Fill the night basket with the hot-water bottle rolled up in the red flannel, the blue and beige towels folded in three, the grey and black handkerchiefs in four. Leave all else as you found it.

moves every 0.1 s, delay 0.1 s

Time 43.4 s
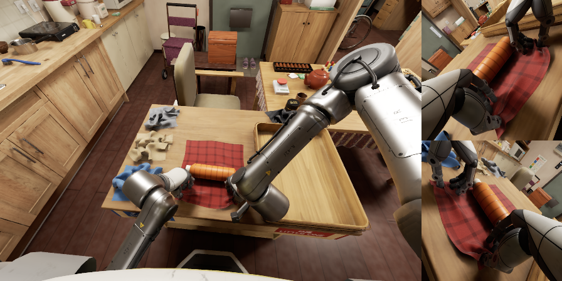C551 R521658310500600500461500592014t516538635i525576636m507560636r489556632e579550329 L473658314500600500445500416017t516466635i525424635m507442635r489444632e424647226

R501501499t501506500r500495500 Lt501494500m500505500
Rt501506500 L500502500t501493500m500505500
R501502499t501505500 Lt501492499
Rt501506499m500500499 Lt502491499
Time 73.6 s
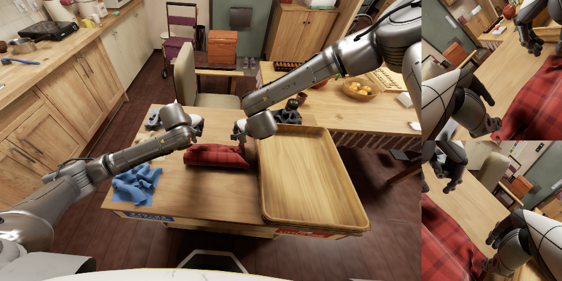C552 R530644366500600500482500598026t515529634i525571636m507572635r489572632e585523324 L484644371500600500460500408014t515470634i516428635m507453580r489457571e400613301

R507484499 L494483500
R506487499 L495487500
R505490499 L496490500
R503492499 L498492500
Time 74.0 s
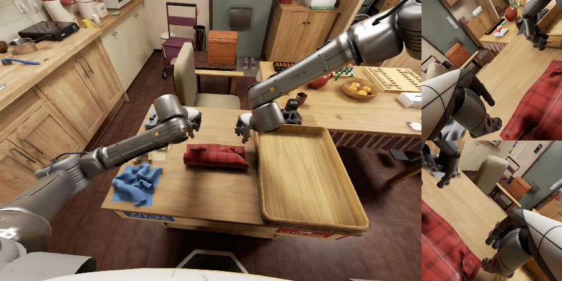C552 R532638366500600500482500598026t515529634i525571636m507572635r489572632e587518322 L481638372500600500460500408014t515470634i516428635m507453580r489457571e398610303

hold
hold
hold
L500499499
Lt501493500i499488501m500500503r500500501
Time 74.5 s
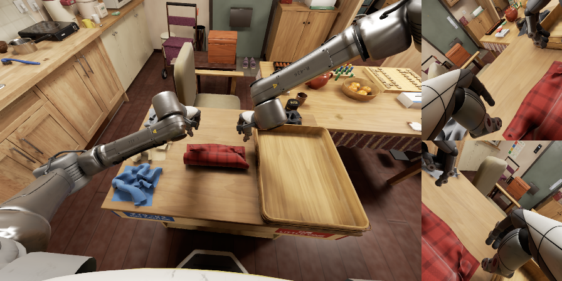C552 R533637366500600500482500598026t515529634i525571636m507572635r489572632e587517321 L481637372500600500460500408014t515470634i516428635m507453580r489457571e398609303

Lt505470496i500461497m498488535r500501517
Lt510446484i505436483m496440555r497473551
Lt513438470i511437472m495393528r493417550
Lt510454469i510462477m500399490r493395515
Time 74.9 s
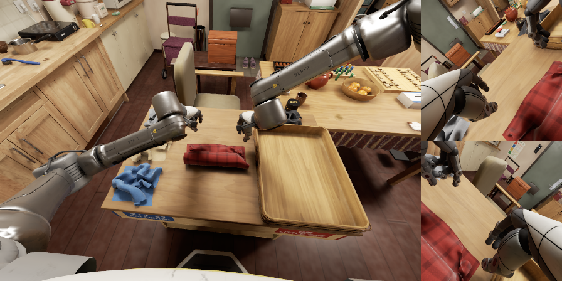C552 R533637366500600500482500598026t515529634i525571636m507572635r489572632e587517321 L481636372500600500460500408026t525419621i521363621m502391637r485425627e398609303

Lt505478482i507484486r496423484
Li503495494m503484486r499470482
Lt501498498i502496496m501496495r500490491
R501499499 Lr500494493
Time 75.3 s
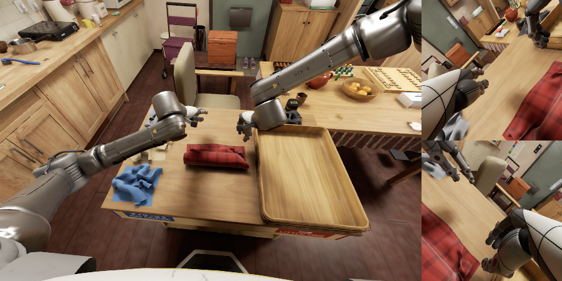C552 R533637366500600500482500598026t515529634i525571636m507572635r489572632e587517321 L481636372500600500460500408040t530397602i528346606m505336611r481348610e398609303

R503497497 L502499498501499499500
R506496495500499500500 L504499497503497499500
R509495493 L506499496505496499500
R512494492500498500500 L509500495506496498500
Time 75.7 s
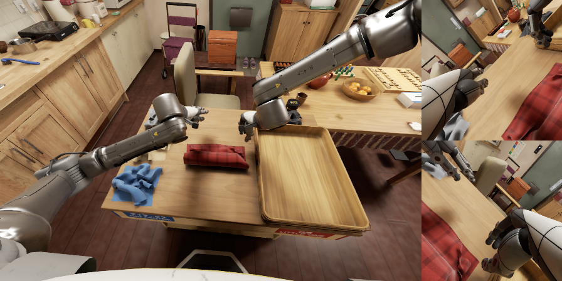C552 R535635365500600500481500598026t515529634i525571636m507572635r489572632e590516320 L482636371501600504463504407040t530395601i529345605m505334610r481344605e399611302

R515493491 L511500493507495497500
R518492490501498500500 L513501492508494497500
R520492489501497500500e522496488 L514501492509494498500
R521492489500497500500e525499486 L515502492509494498500
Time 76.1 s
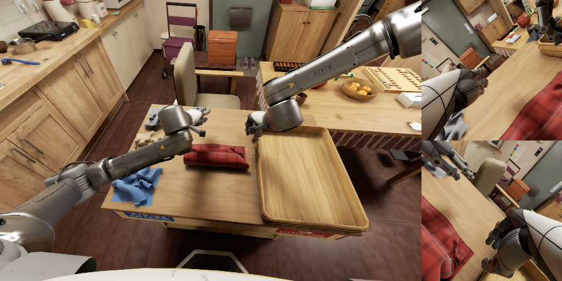C552 R543632361500600501478499597026t515529634i525571636m507572635r489572632e598513316 L488637369504599516472516405040t530395601i529345605m505334610r481344605e403618298

R521493489499497500500e524499486 L515502492509494498500
R522494489500497500500e525500485 L515503491509494498500
R524494490500498500500e527503483 L516506490509494498500
R524495489500498500500e530504480 L517510489509494498500
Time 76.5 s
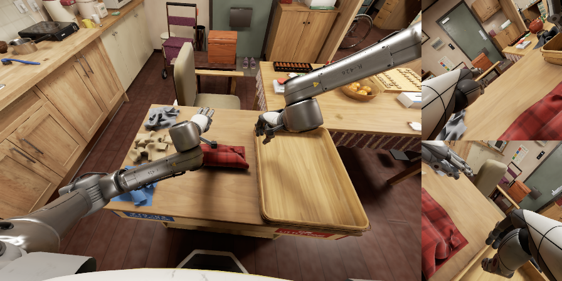C552 R552630357500600500474499596026t515529634i525571636m507572635r489572632e611513308 L494638366505595529481530406040t530395601i529345605m505334610r481344605e410626293

R525495489500497500500e526503480 L517512490509495498500
R524496490500497500500e522499481 L516515490509495498500
R521496492499497500500e518500483 L514515490507496499500
R518497493e516502485 L512513491506497499500
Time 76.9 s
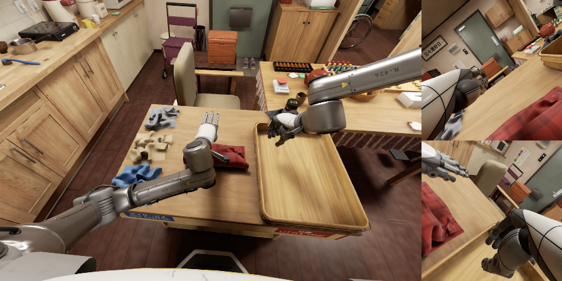C552 R563628353500600500469500595026t515529634i525571636m507572635r489572632e621514299 L501644363505591542489542410040t530395601i529345605m505334610r481344605e417633286

R513498495500499500500 L508510494505498499500
R509499496500499500500 L506508496503498500500
R504499497 L502504498
hold
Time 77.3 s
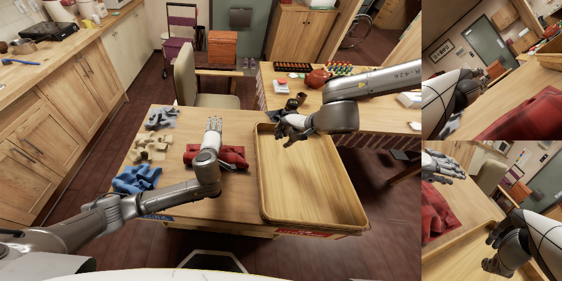C552 R567628352500600500468500595026t515529634i525571636m507572635r489572632e625514295 L504648362504589546492546412040t530395601i529345605m505334610r481344605e420635284

L499499499
hold
hold
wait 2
R498499499 L498499500
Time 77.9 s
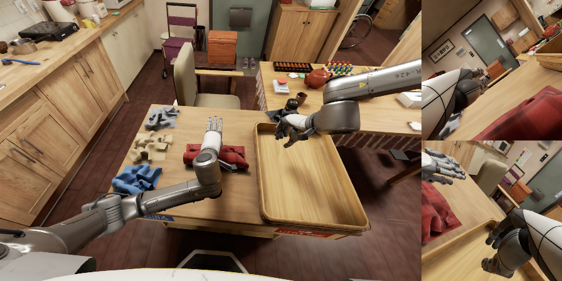C552 R567628352500600500468500595026t515529634i525571636m507572635r489572632e625514295 L504648361504589546492546412040t530395601i529345605m505334610r481344605e420635284

hold
hold
hold
Le493492512
Le485479528
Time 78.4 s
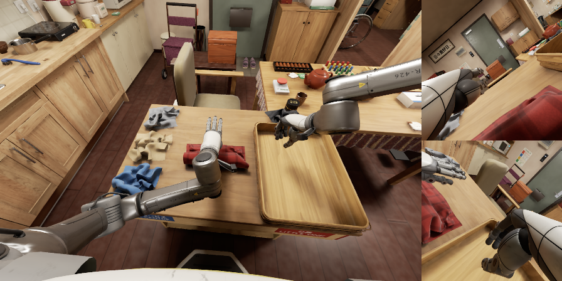C552 R567628352500600500468500595026t515529634i525571636m507572635r489572632e625514295 L504648362504589546492546412040t530395601i529345605m505334610r481344605e419634286

L499499499e483469538
Le485465541
L499499499e488463540
Le492461538
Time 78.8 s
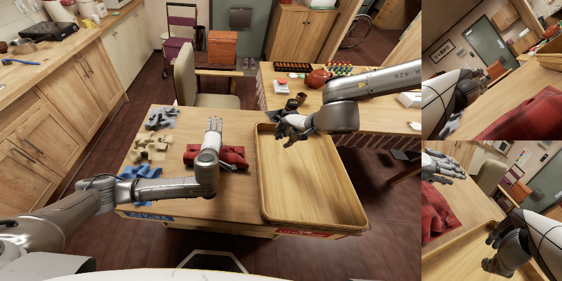C552 R567628352500600500468500595026t515529634i525571636m507572635r489572632e625514295 L504648361504588547492547412040t530395601i529345605m505334610r481344605e413619302

Le497459537
Le501458535
Le502466527
hold
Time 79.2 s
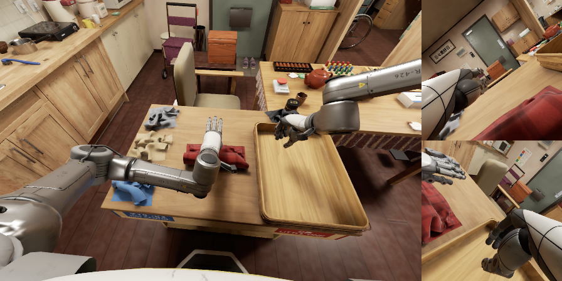C552 R567628352500600500468500595026t515529634i525571636m507572635r489572632e625514295 L504648361504588547492547412040t530395601i529345605m505334610r481344605e412603316

L499499499500500500500
hold
hold
L499501500
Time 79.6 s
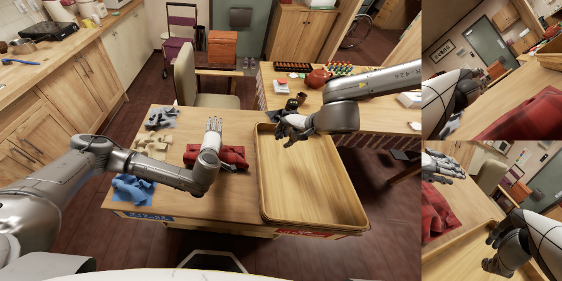C552 R567628352500600500468500595026t515529634i525571636m507572635r489572632e625514295 L504648361504588547492547412040t530395601i529345605m505334610r481344605e413603316

R499499499 L499503501502500500500
L500505501503500499500e502501500
L500507501504501499500
L500508502504501499500
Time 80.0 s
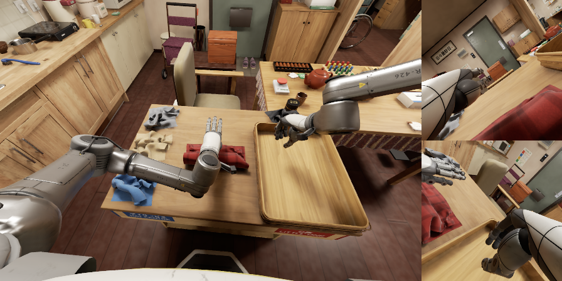C552 R567628352500600500468500595026t515529634i525571636m507572635r489572632e625514295 L504650362505587549492550413040t530395601i529345605m505334610r481344605e413603316

L500509502505500499500
L500508501505500500500
L500506501504500500500
L499504501
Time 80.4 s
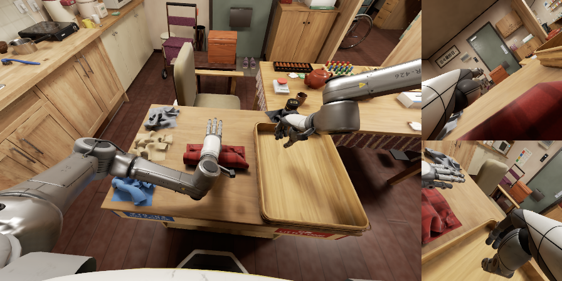C552 R567628352500600500468500595026t515529634i525571636m507572635r489572632e625514295 L504653364505583555492555417040t530395601i529345605m505334610r481344605e414606314

L499503501501500499500
L499501500501500499500
hold
hold
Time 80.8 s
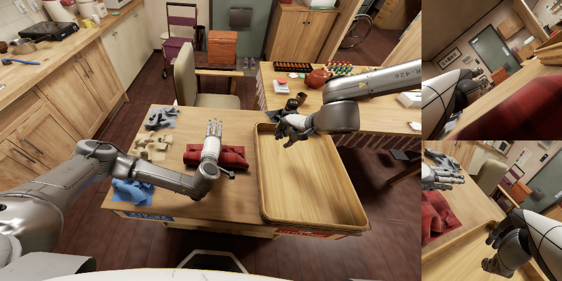C552 R567628352500600500468500595026t515529634i525571636m507572635r489572632e625514295 L504655364506582557493557418040t530395601i529345605m505334610r481344605e414607314

hold
L499501499
L499502499
L499503499
L499503499
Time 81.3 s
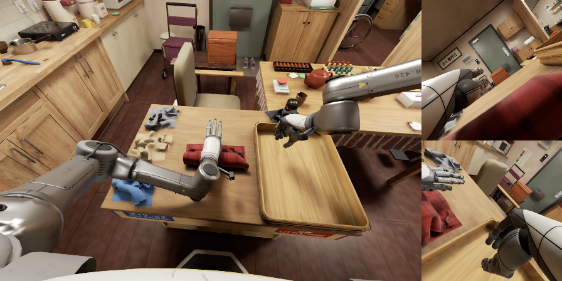C552 R567628352500600500468500595026t515529634i525571636m507572635r489572632e625514295 L504655364506582557493557418040t530395601i529345605m505334610r481344605e414607313

L500502499
L500502499
L499503499
L499503499e502498502
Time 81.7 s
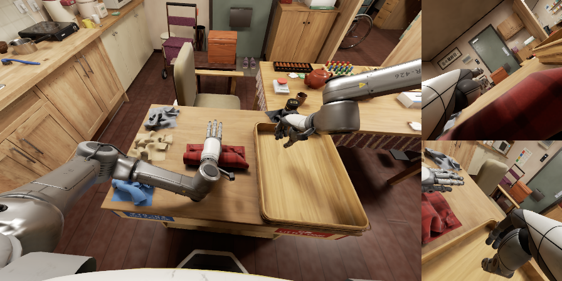C552 R567628352500600500468500595026t515529634i525571636m507572635r489572632e625514295 L505657364506582557493557418040t530395601i529345605m505334610r481344605e414608313

L499503499
L499502499
L499502499
L500502499
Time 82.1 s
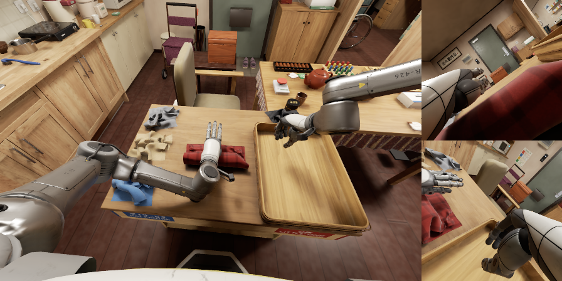C552 R567628352500600500468500595026t515529634i525571636m507572635r489572632e625514295 L504658364506582557493557418040t530395601i529345605m505334610r481344605e415608313

L500503499
L499503499
L499503499
L499502500
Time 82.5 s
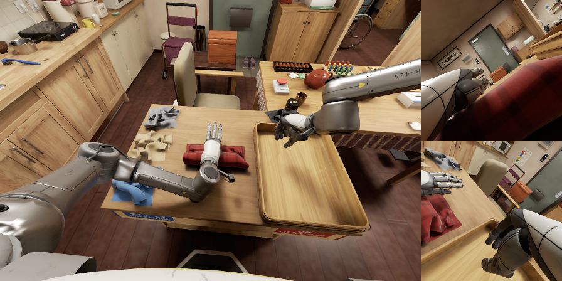C552 R567628352500600500468500595026t515529634i525571636m507572635r489572632e625514295 L504660364506582557493557418040t530395601i529345605m505334610r481344605e415609313

L499502500
L499503499
L499499499
hold
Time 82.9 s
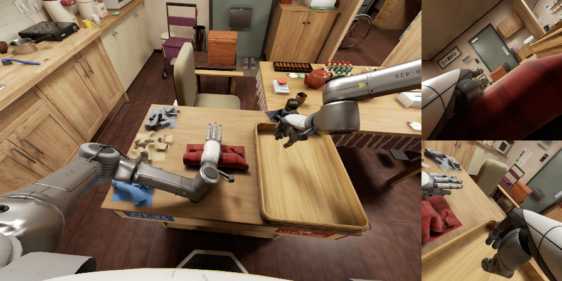C552 R567628352500600500468500595026t515529634i525571636m507572635r489572632e625514295 L504661364506582556493557418039t531395600i529345605m505334610r481344605e415609313

hold
hold
hold
hold
hold
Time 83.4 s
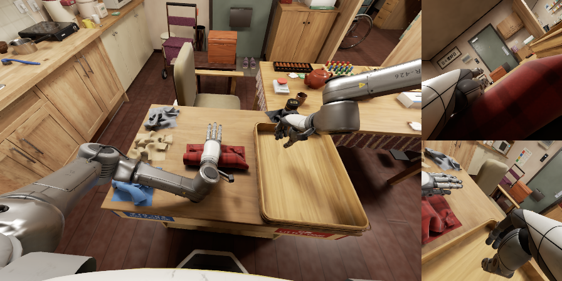C552 R567628352500600500468500595026t515529634i525571636m507572635r489572632e625514295 L504660364506582557493557418039t530395601i529345605m505334610r481344605e415609313

hold
L500500499
L500500499501500500500
L499501499
Lt500501501
L499501498
L499501497
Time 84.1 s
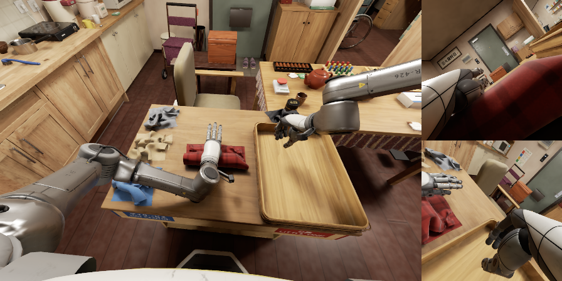C552 R567628352500600500468500595026t515529634i525571636m507572635r489572632e625514295 L505661364506582557493557418039t531395600i529345605m505334610r481344605e415609313

L499501496
L498501494
L498501493
L498501492
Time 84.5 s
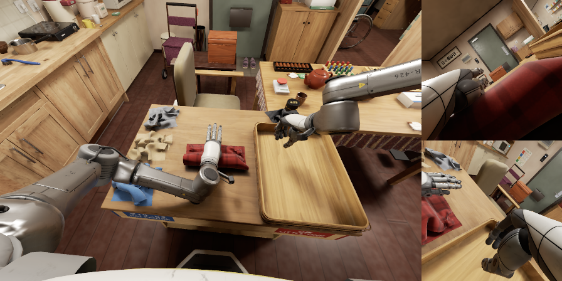C552 R567628352500600500468500595026t515529634i525571636m507572635r489572632e625514295 L504660362506582556493557418039t531395600i529345605m505334610r481344605e415610312

L498502491
L498502491
L498502492
L498502492
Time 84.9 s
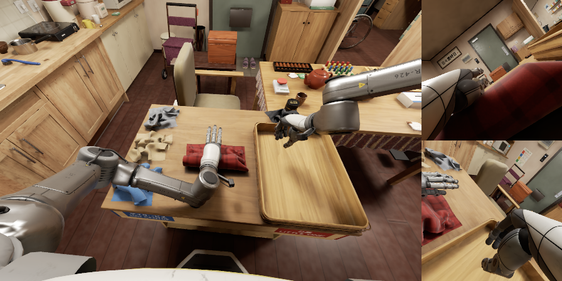C552 R567628352500600500468500595026t515529634i525571636m507572635r489572632e625514295 L504660359506582556493557418039t531395600i529345605m505334610r481344605e414611311

L498502492
L498502492
L498502492
L498502491t499502503
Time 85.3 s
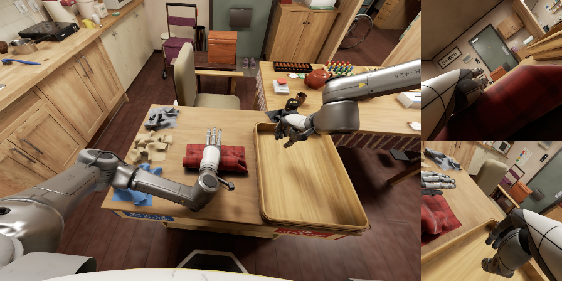C552 R567628352500600500468500595026t515529634i525571636m507572635r489572632e625514295 L504660356506582556493557418038t531394600i529345605m505334610r481344605e414612310

L498502491
L498502491502500501500t499503503
L498502492t499503503
L498502492t499503503
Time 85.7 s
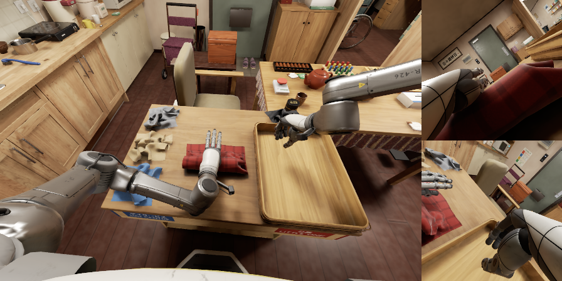C552 R567628352500600500468500595026t515529634i525571636m507572635r489572632e625514296 L504660352505582557492557418039t531395600i529345605m505334610r481344605e413614308

L498503492
L498503492t499503503
L498503492
L498503491t499503504
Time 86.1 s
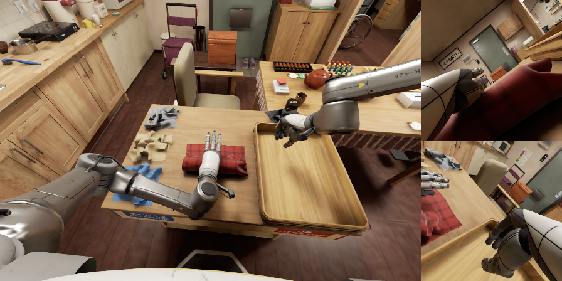C552 R567628352500600500468500595026t515529634i525571636m507572635r489572632e625514296 L503659349505582557492557418038t531393598i529345605m505334610r481344605e413615307

L497503491t499505506
L497503491
L498502492
L498502492
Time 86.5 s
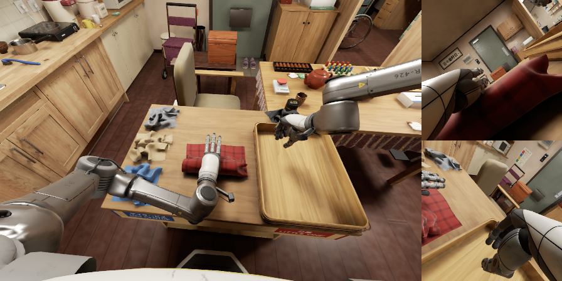C552 R567628352500600500468500595026t515529634i525571636m507572635r489572632e625514296 L503659346505582557492557418039t531395600i529345605m505334610r481344605e413616306

L498502492t499503503
L498503492t500502502
L498503492
L498502493t500501501
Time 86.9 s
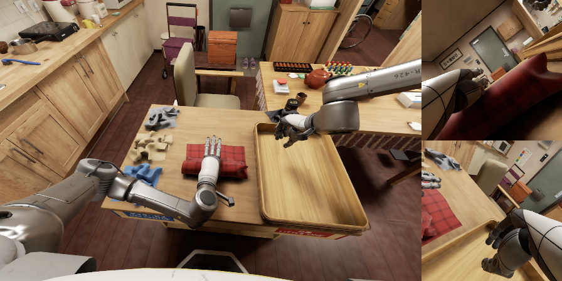C552 R567628352500600500468500595026t515529634i525571636m507572635r489572632e625514296 L503659343505582557492557419039t531395600i529345605m505334610r481344605e413618304

L498501494
L498501495t500500501
L498501496t500500501
L498501496t500500499
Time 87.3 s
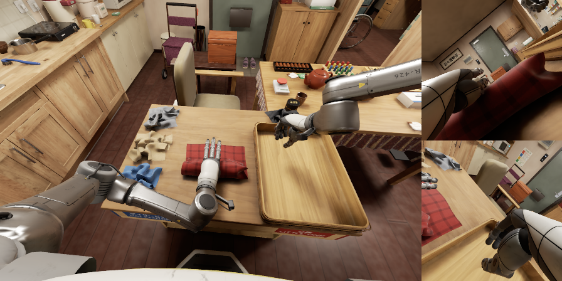C552 R567628352500600500468500595026t515529634i525571636m507572635r489572632e625514295 L502660341505582557492558419039t531395601i529345605m505334610r481344605e412618303

Lt500500499
Lt500501501
Lt499503504
Lt499503504
Lt500501502
L499501498
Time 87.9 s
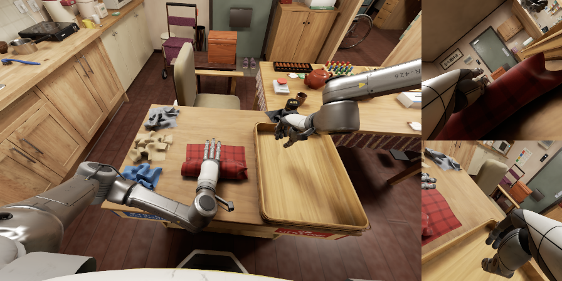C552 R567628352500600500468500595026t515529634i525571636m507572635r489572632e625514295 L502660340505582558492558419038t531394599i529345605m505334610r481344605e412619303

L499501497t499503503
L499500496
L499500494
L499502492t499502503
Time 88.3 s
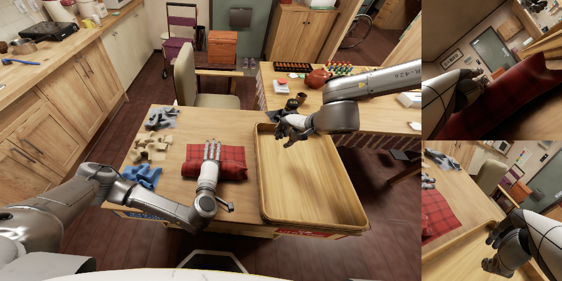C552 R567628352500600500468500595026t515529634i525571636m507572635r489572632e625514295 L502660339505582558492558419038t531394598i529345605m505334610r481344605e412619302

L498502492
L498502492t499503504
L498501491t498506506
L498501491t498507507
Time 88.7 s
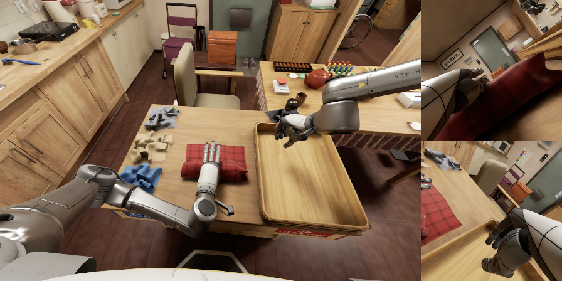C552 R567628352500600500468500595026t515529634i525571636m507572635r489572632e625514295 L502660336505582558492558419036t531392597i529345605m505334610r481344605e412621300

L498502491t498506507
L498504491t498505507
L498503492t498506508
L498502492t499504506
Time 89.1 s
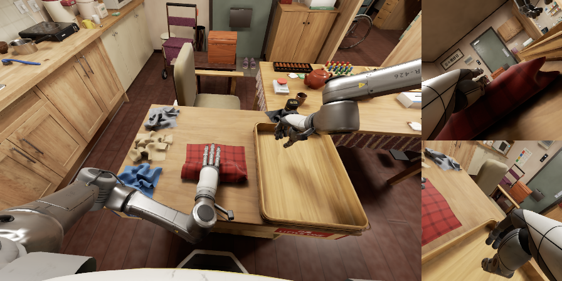C552 R567628352500600500468500595026t515529634i525571636m507572635r489572632e625514296 L502660332505581558492558419037t531392596i529345605m505334610r481344605e412622299

L498502492t499504505
L498501492
L498501492
L498501493t499503504
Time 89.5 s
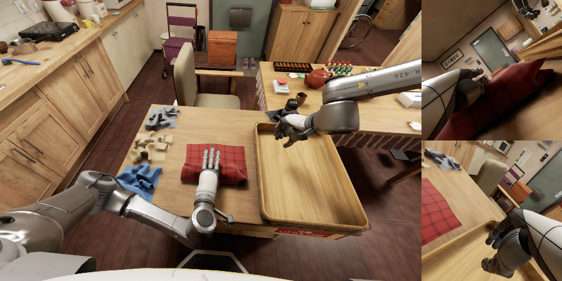C552 R567628352500600500468500595026t515529634i525571636m507572635r489572632e625514296 L501660329505582558492558419037t531393597i529345605m505334610r481344605e412624297

L498502494
L499502495t499502503
L499501497
L499501498
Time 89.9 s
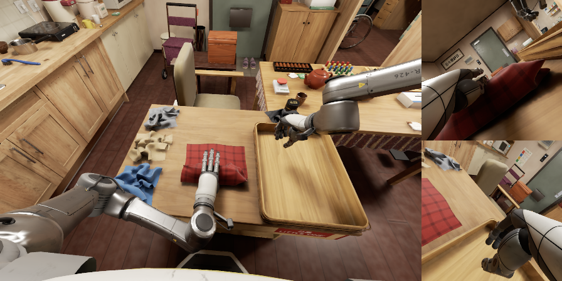C552 R567628352500600500468500595026t515529634i525571636m507572635r489572632e625514296 L501660327505581558492558419036t531392596i529345605m505334610r481344605e412624296

hold
hold
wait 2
L499500501
L499500503
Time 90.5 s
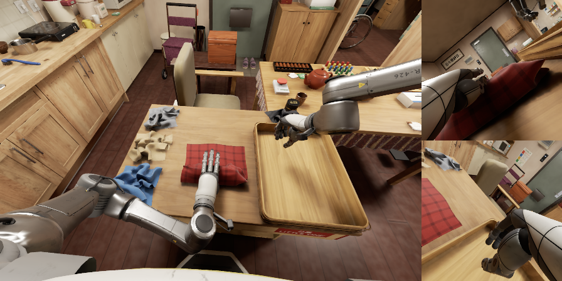C552 R567628352500600500468500595026t515529634i525571636m507572635r489572632e625514296 L501660327505581558492558419036t531392596i529345605m505334610r481344605e412624296

L500501504499500500500t499504504
L500500505t499504505
L500500507t499504505
L500500508t499503505
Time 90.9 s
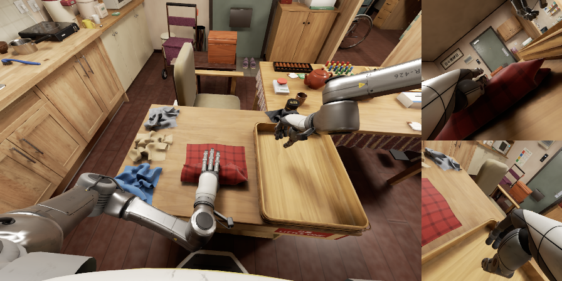C552 R567628352500600500468500595026t515529634i525571636m507572635r489572632e625514296 L501660329505582557492557418037t531392596i529345605m505334610r481344605e412624297

L500500509t499502503
L500500509
L500500508t499504504
L500500508
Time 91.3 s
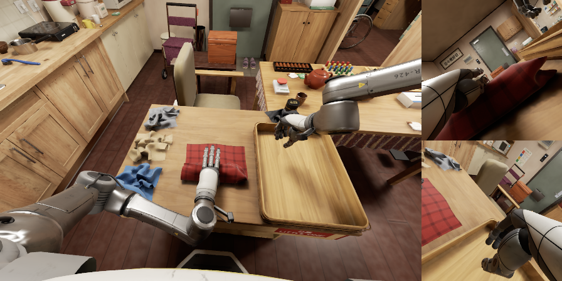C552 R567628352500600500468500595026t515529634i525571636m507572635r489572632e625514296 L502660333505582557492557418037t531392597i529345605m505334610r481344605e411623298

L500500509
L499501509t499503504
L499501509
L500501510t499502503
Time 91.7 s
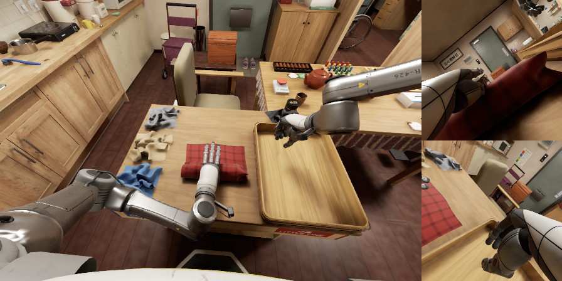C552 R567628352500600500468500595026t515529634i525571636m507572635r489572632e625514296 L502659336506582557492557418037t531392596i529345605m505334610r481344605e411622299

L500500510500500500500
L500500508
L500500508t500501502
L500500508
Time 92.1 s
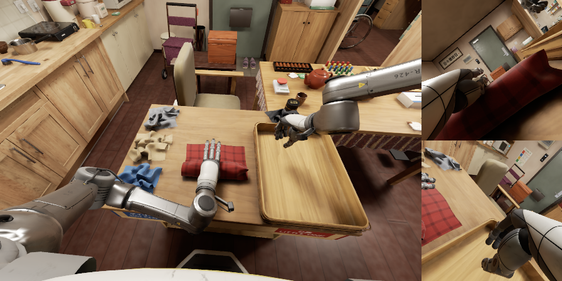C552 R567628352500600500468500595026t515529634i525571636m507572635r489572632e625514295 L502660340505582557492557418038t531393598i529345605m505334610r481344605e411621300

L500500508
L500499508t500501501
L500500508
L500500509t500502502
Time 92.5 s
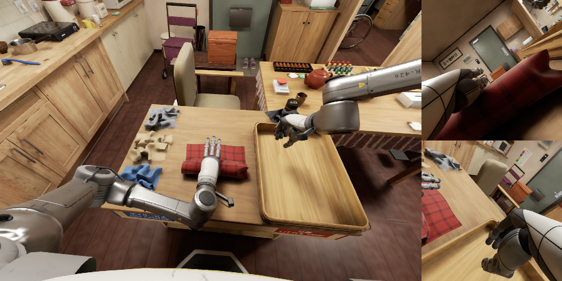C552 R567628352500600500468500595026t515529634i525571636m507572635r489572632e625514295 L503660344505582557492557418038t531393599i529345605m505334610r481344605e411620301

L500501509t499502503
L500502509
L500501508t499503504
L501500508
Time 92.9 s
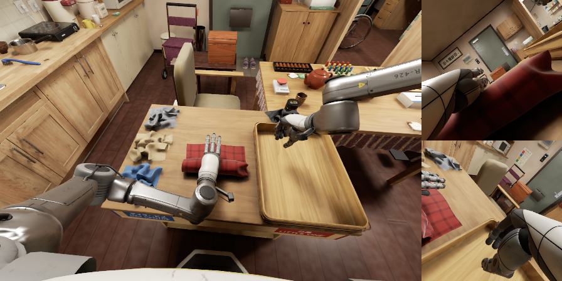C552 R567628352500600500468500595026t515529634i525571636m507572635r489572632e625514296 L503660348505582557492557418039t531394600i529345605m505334610r481344605e412619302

L501500508t499503503
L500499508t500501501
L500500508
L500501508
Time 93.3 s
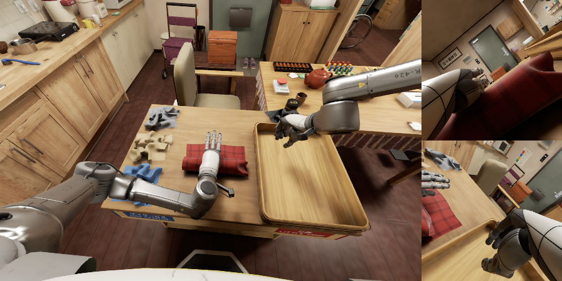C552 R567628352500600500468500595026t515529634i525571636m507572635r489572632e625514295 L503659352505582557492557418040t530396602i529345605m505334610r481344605e412618303

L500501508
L500500508
L500500508
L500500508
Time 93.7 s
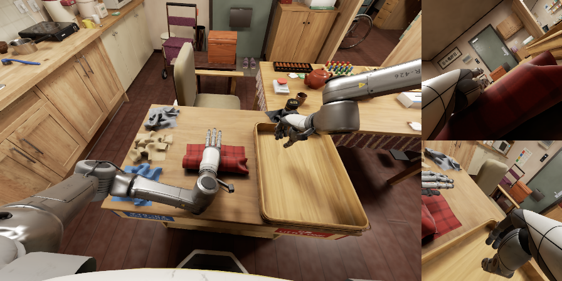C552 R567628352500600500468500595026t515529634i525571636m507572635r489572632e625514295 L504660356505582556492557418040t530396602i529345605m505334610r481344605e412617304

L500500508
L501500508
L501501508t500499500
L500500507
